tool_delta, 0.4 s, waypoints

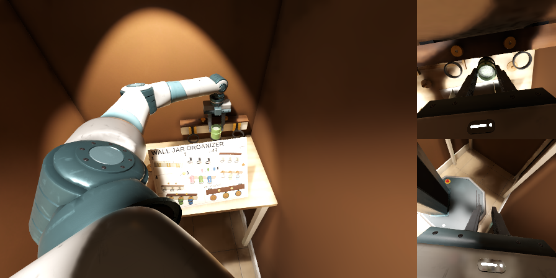R 218 950 -123, -24 81 54, 85 -10 52, 30. L 39 657 710, 0 100 0, 99 0 12, 52. Base. Head 48 46. Camera 1651, 0 72 69, 100 0 0

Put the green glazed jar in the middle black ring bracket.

R500500500 L500501532500500500490 B500500500
